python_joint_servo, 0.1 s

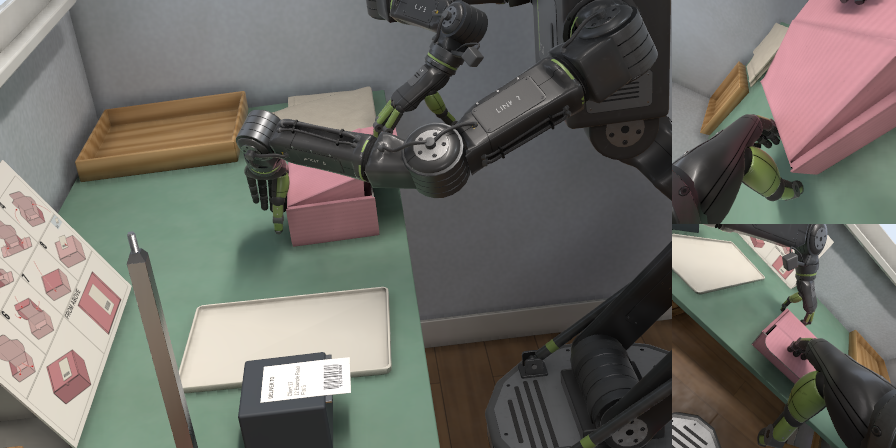R joints 89 16 -91 133 53 -100 103, 338 16 908, -1 0 -100, 98 18 -1, 96, tips 15 -21 118, 21 114 119, 4 115 121, -13 116 116, -28 112 96. L joints 67 17 -55 55 85 -76 -65, 602 74 831, 11 1 -99, -1 100 1, 68, tips 15 -6 124, 21 -88 125, 4 -89 125, -12 -89 121, -27 -91 109. Torso joints 353. Base. Camera 416 1632 1598, 5 -89 -46, -99 1 -14
right.servo_j([1.553, 0.284, -1.580, 2.318, 0.929, -1.740, 1.799])
right.gripper.move(0.096)
right.move_thumb(0.015, -0.021, 0.118)
right.move_index(0.021, 0.114, 0.119)
right.move_middle(0.004, 0.115, 0.121)
right.move_ring(-0.013, 0.116, 0.116)
right.move_little(-0.028, 0.112, 0.096)
left.servo_j([1.163, 0.303, -0.953, 0.958, 1.489, -1.320, -1.137])
left.gripper.move(0.068)
left.move_thumb(0.015, -0.006, 0.124)
left.move_index(0.021, -0.088, 0.125)
left.move_middle(0.004, -0.089, 0.125)
left.move_ring(-0.012, -0.089, 0.121)
left.move_little(-0.027, -0.091, 0.109)
torso.move(0.353)
base.move(0.000, 0.000, 0.000)

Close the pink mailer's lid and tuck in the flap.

right.servo_j([1.600, 0.298, -1.502, 2.284, 1.017, -1.744, 1.738])
right.move_thumb(0.015, -0.022, 0.117)
right.move_little(-0.028, 0.112, 0.097)
left.servo_j([1.163, 0.304, -0.953, 0.959, 1.489, -1.320, -1.137])
left.move_thumb(0.015, -0.005, 0.124)
left.move_index(0.021, -0.089, 0.125)
